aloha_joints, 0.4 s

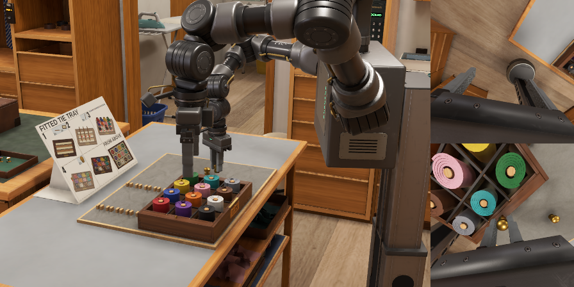R joints 94 46 -120 114 -63 -8 -64, 443 -326 110, 0 0 -100, 63 -78 0, 23. L joints -22 136 23 103 -72 39 128, 449 473 444, 0 0 -100, 0 -100 0, 110. Torso joints 874. Base. Camera 328 1629 894, 6 -94 -34, -100 -6 0
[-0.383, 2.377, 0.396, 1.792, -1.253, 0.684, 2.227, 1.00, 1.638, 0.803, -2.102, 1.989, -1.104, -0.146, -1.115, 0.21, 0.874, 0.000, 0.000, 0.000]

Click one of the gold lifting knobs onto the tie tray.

[-0.383, 2.376, 0.395, 1.792, -1.253, 0.683, 2.227, 1.00, 1.604, 0.797, -2.106, 1.968, -1.081, -0.171, -1.135, 0.12, 0.874, 0.000, 0.000, 0.000]
